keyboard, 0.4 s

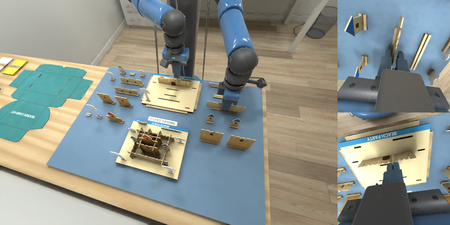R -10 497 502, 0 100 1, 96 0 -28, 1. L 182 548 360, 0 100 0, 27 0 96, 15. Base. Camera 1421, -8 85 52, 100 9 0

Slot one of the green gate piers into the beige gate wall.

R> f23 x1
